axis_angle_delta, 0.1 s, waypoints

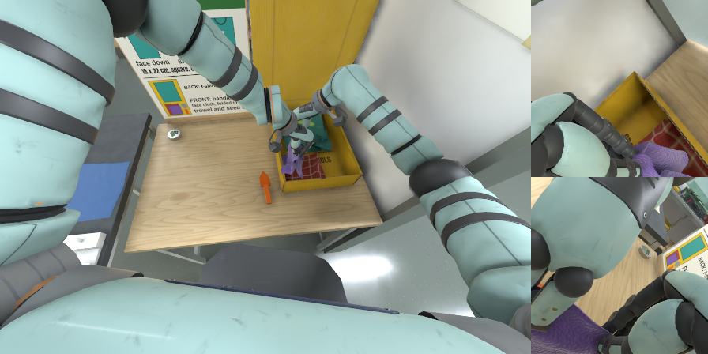R 531 -39 970, 0 1 -100, 8 100 1, 1, tips 12 31 105, 17 44 106, 3 45 105. L 454 -52 968, -1 0 -100, -31 95 1, 0, tips 11 -31 105, 17 -43 106, 3 -43 106. Base. Head 7 55. Camera 101 8 1411, 50 7 -86, 12 -99 -1

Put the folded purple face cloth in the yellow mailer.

right position: 0.0 0.0 -0.8; rotation: -0.17 -0.16 0.97 2.2; gripper: 0.0; thumb: 0.2 1.2 -0.4; index: 0.0 -0.8 -0.3; middle: 0.0 -0.3 -0.2
left position: 0.0 0.1 -0.8; rotation: -0.70 -0.30 0.65 0.9; thumb: 0.2 -1.3 -0.4; index: 0.1 0.8 -0.3; middle: 0.0 0.5 -0.3
base: 0.0 0.0 0.0
